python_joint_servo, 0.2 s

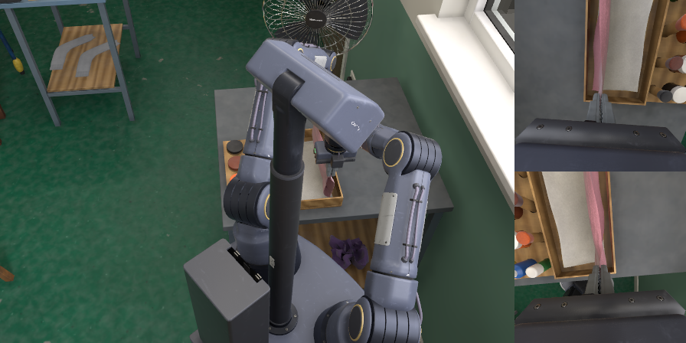R joints -45 70 15 69 -31 57 16, 390 247 122, 5 7 -100, 83 -56 0, 2. L joints 18 41 -12 74 -9 60 -147, 509 433 121, -5 -6 -100, -82 57 0, 2. Torso joints 551. Base. Camera -377 -358 1238, 41 51 -76, 77 -64 -1
right.servo_j([-0.784, 1.214, 0.256, 1.206, -0.546, 1.000, 0.278])
right.gripper.move(0.002)
left.servo_j([0.311, 0.723, -0.215, 1.294, -0.154, 1.050, -2.560])
left.gripper.move(0.002)
torso.move(0.551)
base.move(0.000, 0.000, 0.000)

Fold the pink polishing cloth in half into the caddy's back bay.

right.servo_j([-0.804, 1.238, 0.250, 1.212, -0.549, 0.974, 0.305])
right.gripper.move(0.003)
left.servo_j([0.337, 0.723, -0.215, 1.325, -0.156, 1.010, -2.579])
left.gripper.move(0.003)
